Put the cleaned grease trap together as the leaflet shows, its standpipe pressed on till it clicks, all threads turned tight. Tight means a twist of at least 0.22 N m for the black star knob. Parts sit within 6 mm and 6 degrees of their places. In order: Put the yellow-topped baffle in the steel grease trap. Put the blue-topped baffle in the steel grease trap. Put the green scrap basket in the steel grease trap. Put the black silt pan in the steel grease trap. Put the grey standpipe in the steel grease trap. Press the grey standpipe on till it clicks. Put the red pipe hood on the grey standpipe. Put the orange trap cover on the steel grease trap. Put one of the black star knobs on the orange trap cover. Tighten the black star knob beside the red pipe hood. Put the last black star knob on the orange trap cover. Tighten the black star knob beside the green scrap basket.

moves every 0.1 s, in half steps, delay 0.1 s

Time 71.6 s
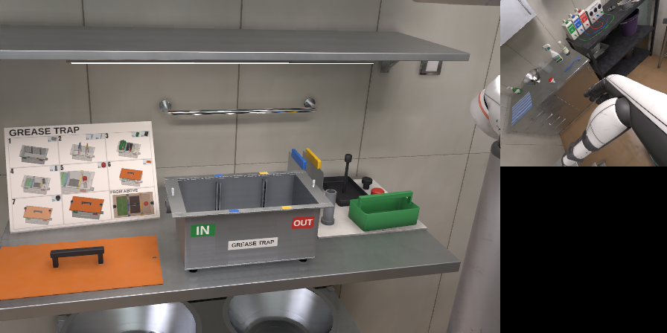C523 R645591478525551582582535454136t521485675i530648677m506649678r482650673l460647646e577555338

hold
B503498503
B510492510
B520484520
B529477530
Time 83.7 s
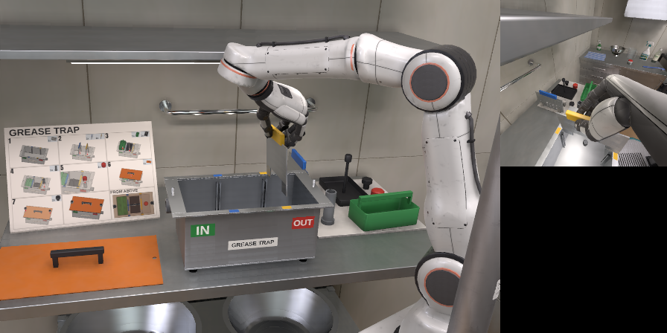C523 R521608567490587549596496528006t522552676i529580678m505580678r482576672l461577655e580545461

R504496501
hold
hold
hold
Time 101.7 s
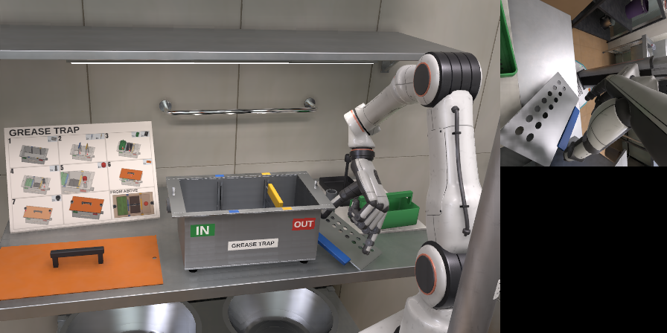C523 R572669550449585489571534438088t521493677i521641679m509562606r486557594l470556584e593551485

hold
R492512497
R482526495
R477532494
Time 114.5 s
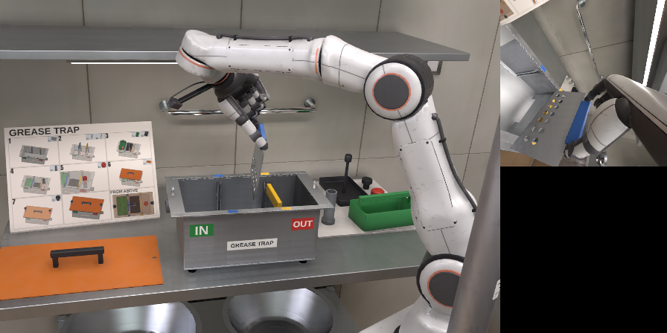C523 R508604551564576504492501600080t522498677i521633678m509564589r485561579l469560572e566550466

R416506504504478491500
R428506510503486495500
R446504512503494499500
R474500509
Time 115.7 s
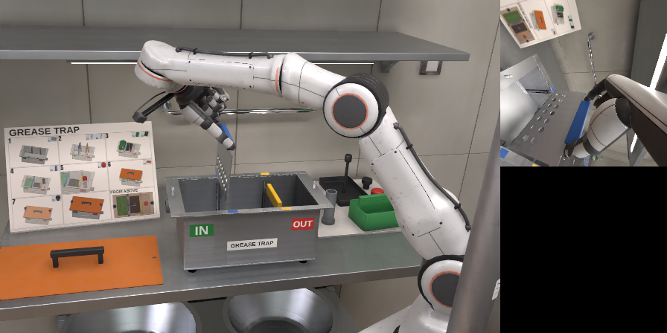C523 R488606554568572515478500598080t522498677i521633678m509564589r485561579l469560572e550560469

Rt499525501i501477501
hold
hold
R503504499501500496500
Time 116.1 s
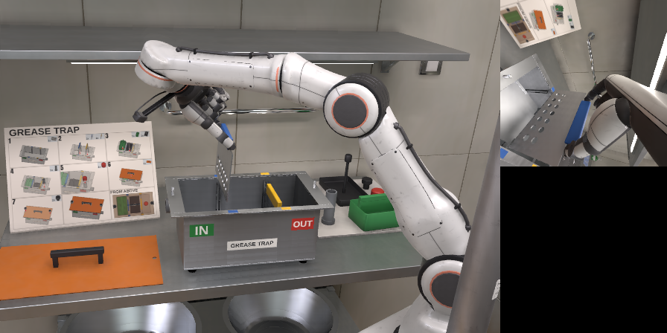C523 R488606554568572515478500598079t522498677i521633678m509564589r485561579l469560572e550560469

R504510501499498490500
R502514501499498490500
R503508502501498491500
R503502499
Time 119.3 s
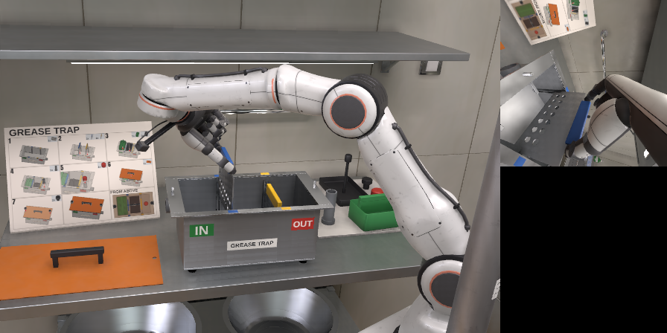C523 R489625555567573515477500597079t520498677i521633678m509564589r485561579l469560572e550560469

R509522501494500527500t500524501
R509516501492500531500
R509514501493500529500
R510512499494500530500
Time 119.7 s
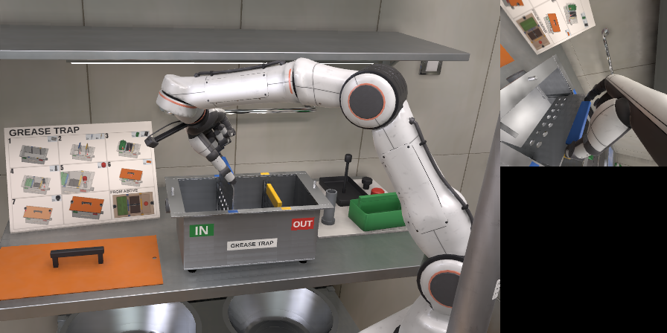C523 R489630555554584512477501597079t520498677i521633678m509564589r485561579l469560572e556556468

R510514499493498532500
R510514499493498532500t502524502
R511514502493500529500
R511516502493500529500
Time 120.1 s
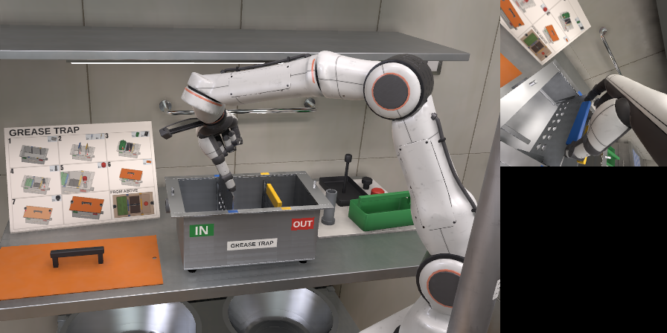C523 R490634554534594507477501597080t521498677i521633678m509564589r485561579l469560572e566551466

R511516502494500530500
R512518501493500532500
R512522501492498531500
R512528501494498527500
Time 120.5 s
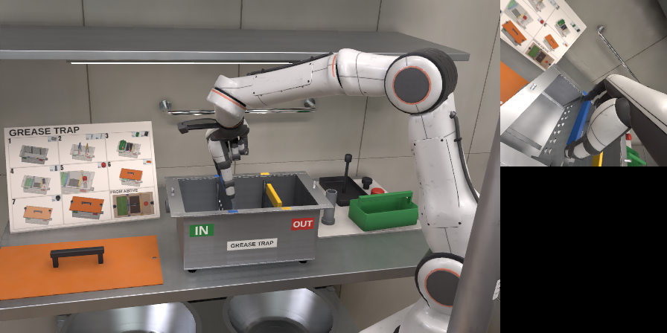C523 R490640555511599502477501597080t522498677i521633678m509564589r485561579l469560572e576546463

R511532502496500521500t499525501
R507530500497500512500
R506526499498500506500
R506516499
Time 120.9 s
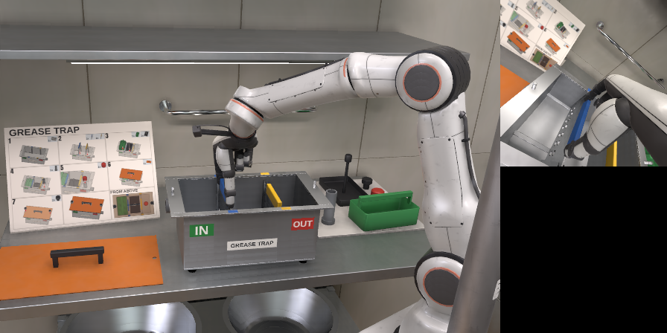C523 R490646555501600499477501597079t522498677i521633678m509564589r485561579l469560572e579546463

hold
hold
hold
R504498501
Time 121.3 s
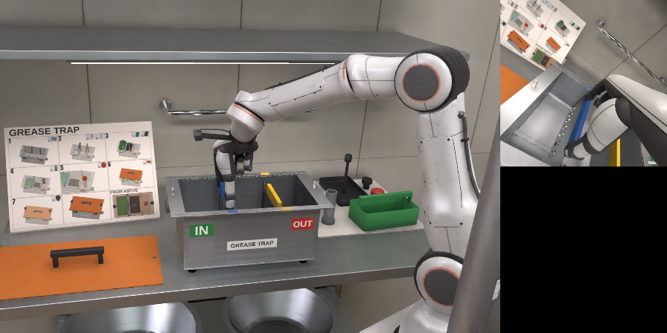C523 R490647555500600499477501597079t522498677i521633678m509564589r485561579l469560572e578546463

R504502501
R504506501
R504510501
R504510501500498500500t498524501
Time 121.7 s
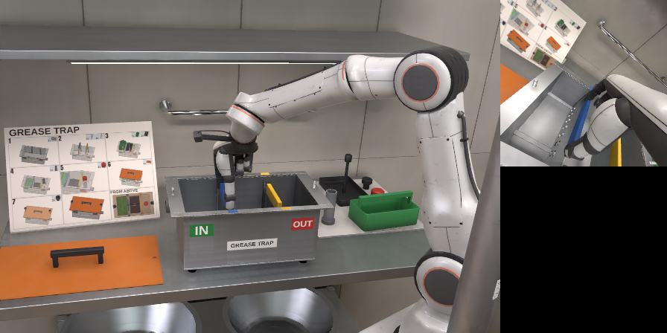C523 R490649555500600499477501597079t522498677i521633678m509564589r485561579l469560572e578546463

R506510499
R506506499
hold
hold
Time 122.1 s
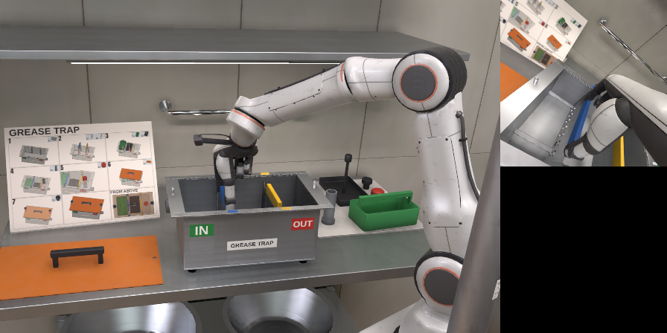C523 R490650555500600499477501597079t522498677i521633678m509564589r485561579l469560572e578546464

R503496499500500500500
hold
hold
hold
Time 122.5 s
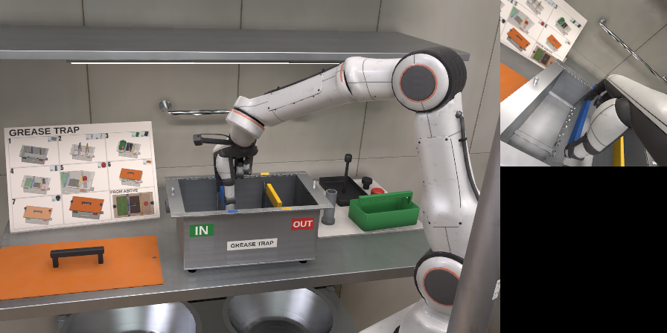C523 R490650555500600499478501597079t522498677i521633678m509564589r485561579l469560572e577546464

R503496499500500500500
hold
hold
hold
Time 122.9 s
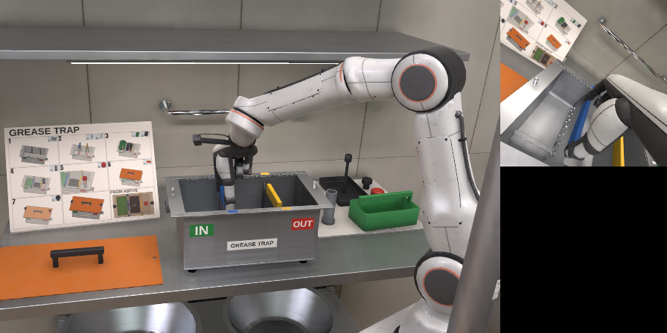C523 R490650555501600499478501598079t521498677i521633678m509564589r485561579l469560572e577546464

R504498498t498522501i502479501
Rt499510501i501491501
Rt500499500i499500500r501500500l499500500
Ri500501500
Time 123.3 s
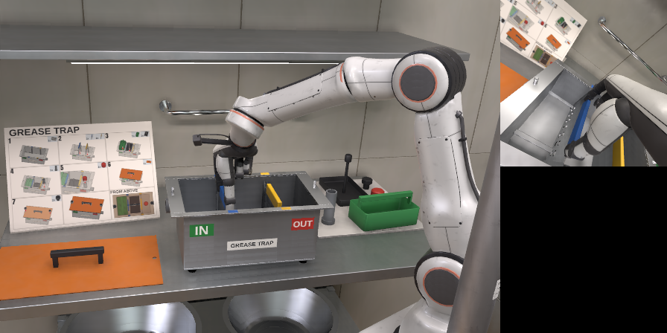C523 R490650555501600499478501598080t522498677i522634678m509564589r485561579l469560572e577546464

Rt500498500i500501500
Rt500498500i500502500
Rr499500500l501500500
hold
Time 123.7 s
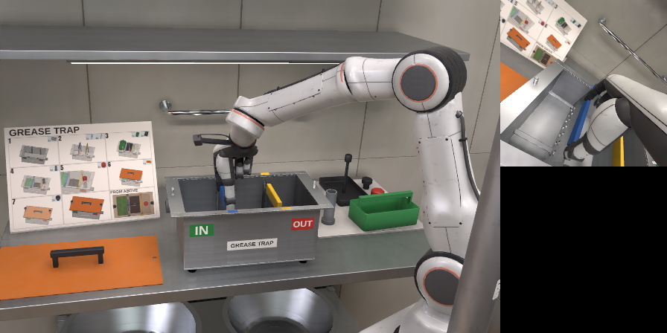C523 R490650555500600499478501597085t522495677i521636678m509564589r486561579l468560572e577546464

Rt500501500i500502500m500498507r500497504l502498505
Rt500501500m500499508r500497509l501499505
Rm500499508r500499507l501498505
Rm500500508r500499504l501497505
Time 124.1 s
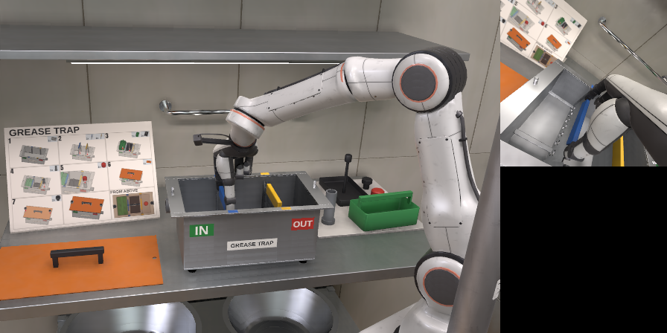C523 R490650555500600499478501597085t522495677i521639678m509563596r486558586l469558577e577546464

Rt500499500m500499507r500500503l501497505
hold
Rm500500503r500500503l501500503
Rr500500503
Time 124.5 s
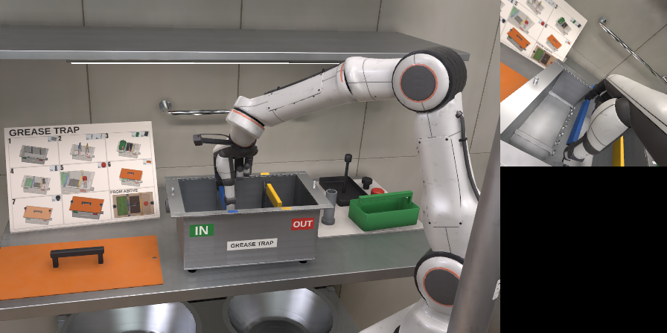C523 R490650555500600499478501597085t522494677i521639678m509562603r486558590l469555582e577546464

Rm500500502r500500503l500500502
Rr500499502
R501498498500498500500r500499502l500500501
hold
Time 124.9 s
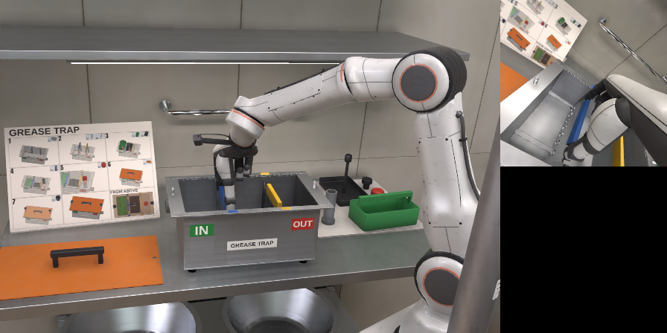C523 R490650555500600499477501597085t522494677i521639678m509562605r486557593l469555584e577546464

hold
R504472501
R506448502
R504438501
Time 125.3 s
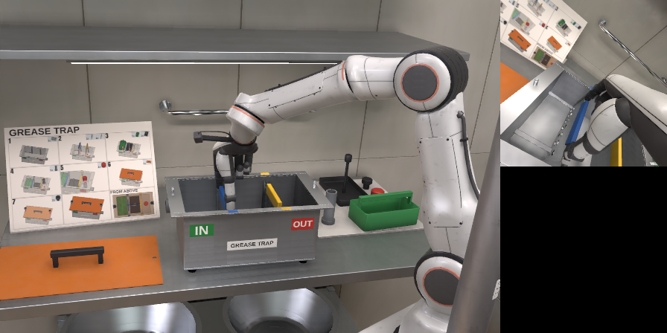C523 R490645555500600499477501597085t522494677i521639678m509562605r486557594l470555584e579545463

R504448498
R501468498
R503490499
hold
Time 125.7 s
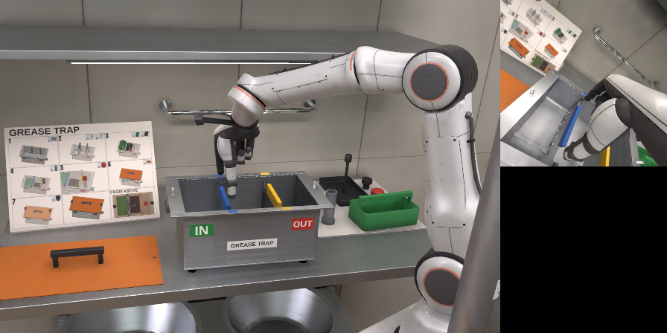C523 R490638555500600499477501597085t522494677i521639678m509562605r486557594l470555584e581545461

R503498499
hold
Rt500499500i502501501m500500506
Rt500496500i506505500m499502529
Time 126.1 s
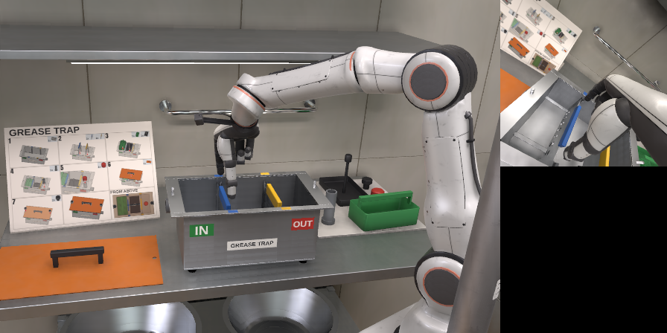C523 R491638555501600499477501597085t522494677i521639678m509562606r486557594l470555584e581545462

Rt500493499i509508500m498531559
Rt500492499i509508499m499576563
Ri507505499m501574541
Rm502556512
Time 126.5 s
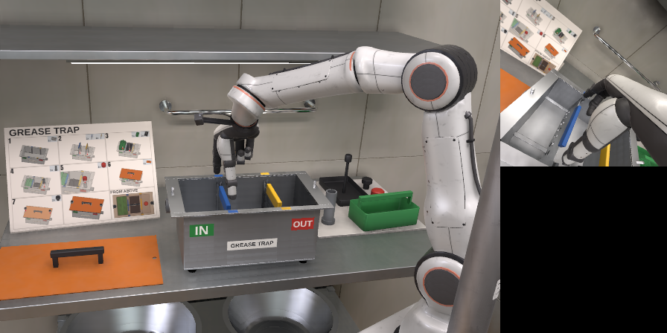C523 R490638555501600499477501597131t521485675i532648677m507625678r486557594l470555584e581545461

Rm502524500
hold
hold
Rm500501500
